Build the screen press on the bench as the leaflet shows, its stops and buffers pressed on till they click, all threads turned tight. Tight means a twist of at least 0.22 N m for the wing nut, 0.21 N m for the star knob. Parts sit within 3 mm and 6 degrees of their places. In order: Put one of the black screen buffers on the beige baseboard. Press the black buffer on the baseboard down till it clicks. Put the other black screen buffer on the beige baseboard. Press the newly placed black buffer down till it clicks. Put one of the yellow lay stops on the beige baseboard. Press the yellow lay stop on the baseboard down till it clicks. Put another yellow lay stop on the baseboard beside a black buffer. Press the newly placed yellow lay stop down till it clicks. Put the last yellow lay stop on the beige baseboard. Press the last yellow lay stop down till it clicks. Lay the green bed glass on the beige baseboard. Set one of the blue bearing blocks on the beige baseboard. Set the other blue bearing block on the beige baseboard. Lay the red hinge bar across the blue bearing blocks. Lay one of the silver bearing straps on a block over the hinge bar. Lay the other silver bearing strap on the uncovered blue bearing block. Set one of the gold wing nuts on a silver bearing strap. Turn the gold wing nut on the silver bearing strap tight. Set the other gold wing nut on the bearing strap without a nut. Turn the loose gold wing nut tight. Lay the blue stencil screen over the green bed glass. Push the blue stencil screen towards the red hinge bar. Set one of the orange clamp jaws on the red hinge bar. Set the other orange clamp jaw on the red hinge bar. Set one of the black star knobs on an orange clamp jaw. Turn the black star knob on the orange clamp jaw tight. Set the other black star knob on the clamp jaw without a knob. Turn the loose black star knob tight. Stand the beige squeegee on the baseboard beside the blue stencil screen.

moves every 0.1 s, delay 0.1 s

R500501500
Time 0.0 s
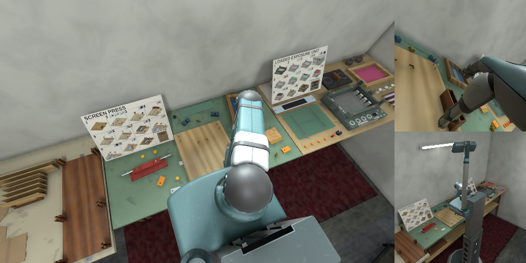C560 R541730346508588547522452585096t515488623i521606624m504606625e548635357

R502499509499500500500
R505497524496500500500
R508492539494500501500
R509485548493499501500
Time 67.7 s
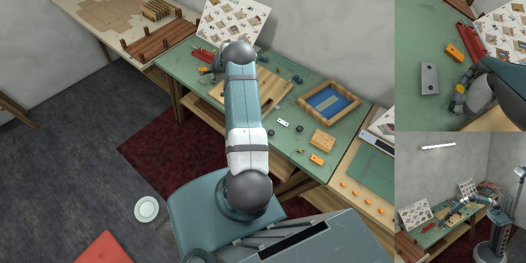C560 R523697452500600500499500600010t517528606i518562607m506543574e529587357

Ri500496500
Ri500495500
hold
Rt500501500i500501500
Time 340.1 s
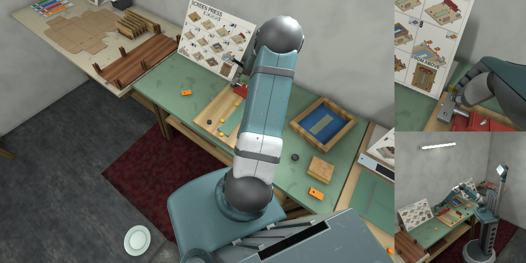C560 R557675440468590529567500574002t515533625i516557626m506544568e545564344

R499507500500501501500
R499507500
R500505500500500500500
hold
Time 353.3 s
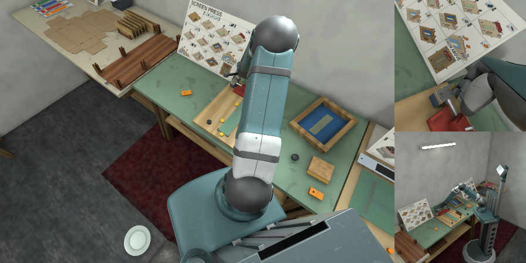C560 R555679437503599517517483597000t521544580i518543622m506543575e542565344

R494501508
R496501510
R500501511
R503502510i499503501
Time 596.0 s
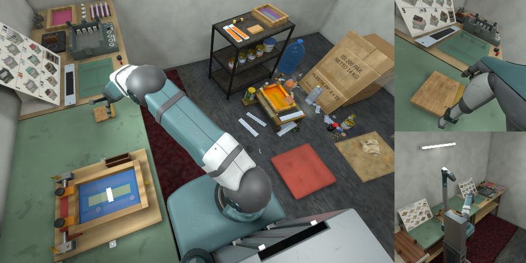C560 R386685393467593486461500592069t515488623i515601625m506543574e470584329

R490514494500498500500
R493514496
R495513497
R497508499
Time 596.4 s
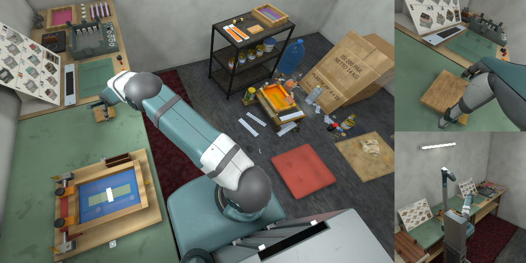C560 R382690391468593485459500591069t515488623i515601625m506543574e468589329

hold
Ri500505498
hold
Rt500504501i500496500
hold
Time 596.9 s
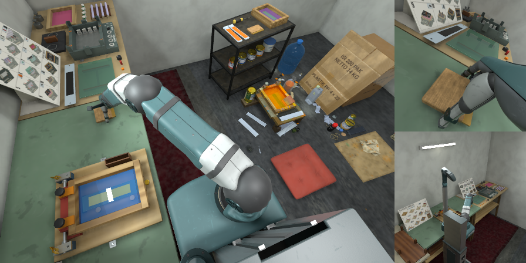C560 R381692390467593485459500591070t515488623i515602625m506543574e467591329

Rt500505501i500501500
Rt500507502i500502500
Rt500509502i500499500m500500497
Rt500506502i500496501
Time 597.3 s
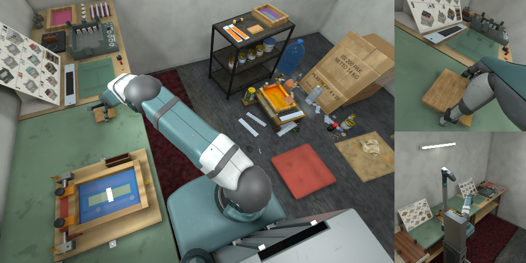C560 R381692390467593485459500591065t515491624i515600626m506543574e467591329

Ri500494501m500500497
Rm500500497
Rt500505501m500500497
R500502500501499499500t500506501m500500497
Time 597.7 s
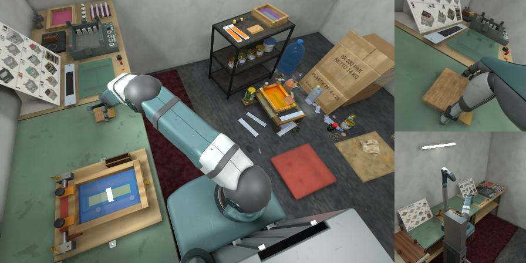C560 R381692390467593485459500591063t515492624i515598626m506543570e467591329

R499501500504493495500m500500497
R498500500506486490500
R498500500508481487500
R497500499510479486500
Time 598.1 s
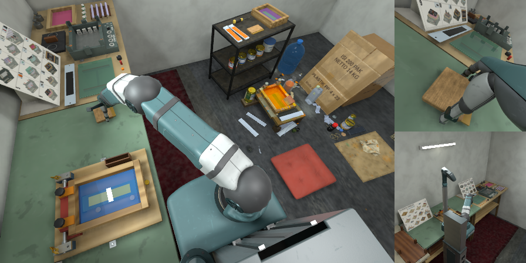C560 R381692390476596486450500586062t516494624i515598626m506543567e467592329

R497501498511478487500
R498501498511478489500
R498500498512478490500
R498501498513478491500
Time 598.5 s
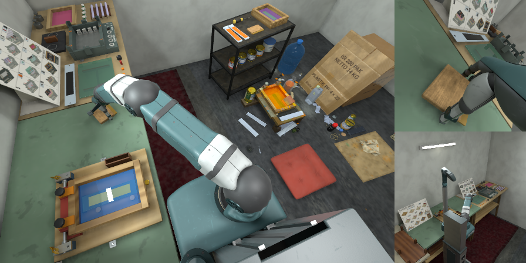C560 R381692390497600497426500567062t516494624i515598626m506543566e465595328

R498501497513478492500
R499501497514479492500
R500502497515479493500
R500502496516479495500
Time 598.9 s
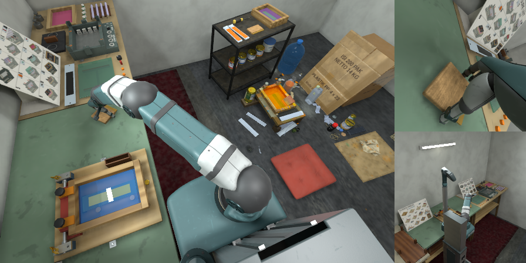C560 R381692390507598517408500540062t515494624i515599626m506543566e465594327

R501502496517480496500
R501503496518481496500t499504501m500501500
R501503497517483497500
R501503498514487499500
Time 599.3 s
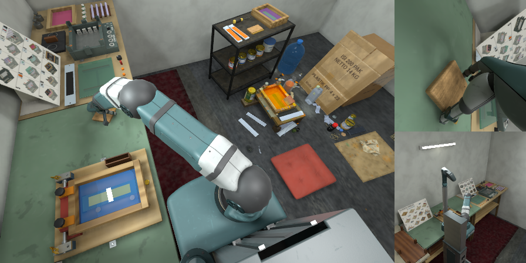C560 R381692390505590543401500512062t515493624i515599625m506543566e464591325

R501503499508493500500
hold
hold
R500502500500500500500t500503500i501497501
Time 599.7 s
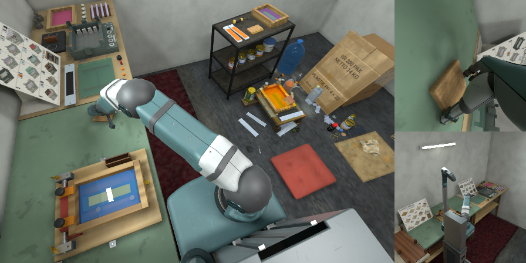C560 R381692389500584555400500500063t515493624i515598625m506544566e464590324

Rt500501500i500499500
Rt500499500i500501500
Rt500497500i500503500
Rt500497499
Ri500501500
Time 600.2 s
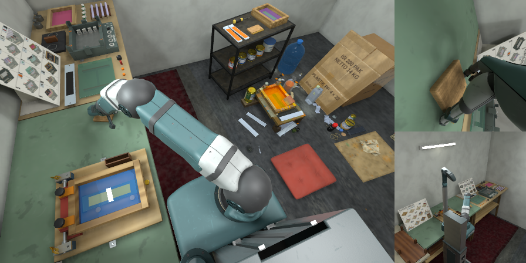C560 R381692389500584555400500500067t514491624i514601625m506544566e464590324

hold
R500501500
Ri500501500
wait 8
Ri501501500
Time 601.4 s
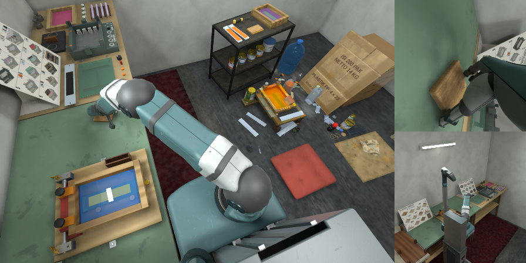C560 R381692389500584555400500500069t515489623i515602625m506544566e464590324

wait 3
Ri499500500
hold
hold
Ri500501500m500500503
Ri501501500m500499505
Rm500500506
Rm500500504
hold
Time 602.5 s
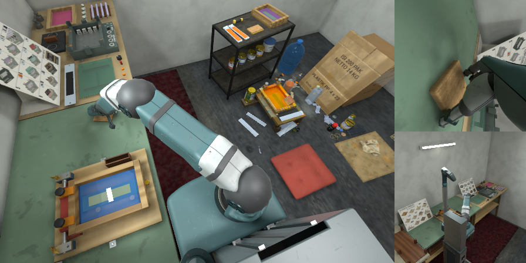C560 R381692389500584555400500500069t515489623i515604624m506544572e464590324

Rm500500502
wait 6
R500491497t501498500i500502499
R501482494499500501500
R502478496496506504500
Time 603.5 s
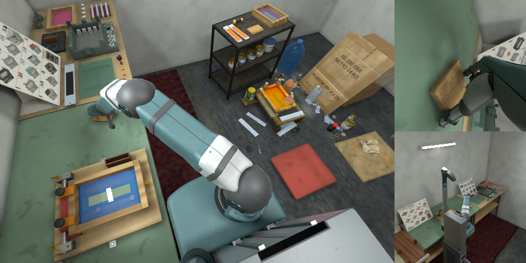C560 R381691389500584555400500500070t515489623i515604624m506544574e464589324

R505483500491512508500i500503499
R507488503487517512500
R507491504485520514500
R508493504484520515500
